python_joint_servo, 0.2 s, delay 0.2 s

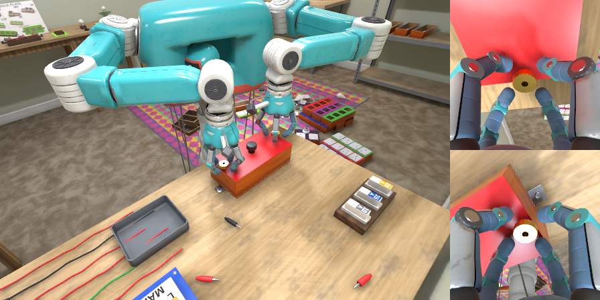R joints 84 35 -70 91 -92 90 35, 473 -85 79, -1 1 -100, -80 -60 0, 37, tips 0 -25 123, 25 0 123, 0 25 123, -25 0 123. L joints 81 39 -69 109 -94 93 -35, 401 93 80, -1 1 -100, -51 -86 0, 37, tips 0 25 123, 26 0 123, 0 -25 123, -25 0 123. Torso joints 376. Base. Camera 914 -197 481, -76 20 -62, 30 95 -6
right.servo_j([1.466, 0.613, -1.230, 1.582, -1.612, 1.573, 0.611])
right.gripper.move(0.037)
right.move_thumb(0.000, -0.025, 0.123)
right.move_index(0.025, 0.000, 0.123)
right.move_middle(0.000, 0.025, 0.123)
right.move_ring(-0.025, 0.000, 0.123)
left.servo_j([1.412, 0.683, -1.197, 1.903, -1.632, 1.619, -0.617])
left.gripper.move(0.037)
left.move_thumb(0.000, 0.025, 0.123)
left.move_index(0.026, 0.000, 0.123)
left.move_middle(0.000, -0.025, 0.123)
left.move_ring(-0.025, 0.000, 0.123)
torso.move(0.376)
base.move(0.000, 0.000, 0.000)

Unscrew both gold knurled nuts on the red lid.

right.servo_j([1.449, 0.604, -1.203, 1.582, -1.637, 1.596, 1.584])
right.move_thumb(0.000, -0.025, 0.122)
right.move_index(0.026, 0.000, 0.123)
right.move_ring(-0.025, 0.000, 0.122)
left.servo_j([1.428, 0.694, -1.216, 1.911, -1.625, 1.598, -1.585])
left.move_index(0.025, 0.000, 0.123)
left.move_ring(-0.025, 0.000, 0.122)
